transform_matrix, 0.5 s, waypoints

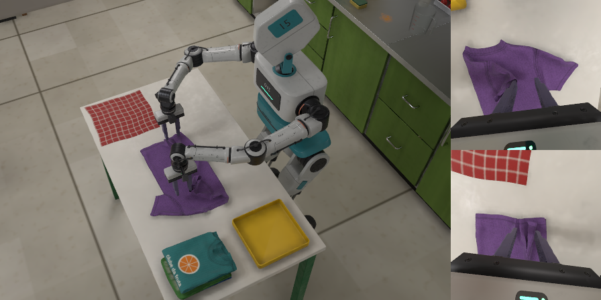R 544 -188 861, -1 0 -100, -100 0 1, 48. L 627 131 862, 0 -1 -100, 100 0 0, 48. Base. Camera 992 1272 2557, -29 -57 -77, -89 45 -1
right matrix: 0.001 -1.000 -0.006 0.544 -1.000 -0.001 0.001 -0.188 -0.001 0.006 -1.000 0.861; gripper: 0.048
left matrix: -0.002 1.000 -0.005 0.627 1.000 0.002 -0.006 0.131 -0.006 -0.005 -1.000 0.862; gripper: 0.048
base: 0.000 0.000 0.000

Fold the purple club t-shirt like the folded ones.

right matrix: 0.002 -0.999 0.036 0.535 -1.000 -0.002 0.001 -0.188 -0.001 -0.036 -0.999 0.862; gripper: 0.036
left matrix: 0.079 0.997 0.025 0.612 0.997 -0.079 -0.017 0.135 -0.015 0.026 -1.000 0.866; gripper: 0.038
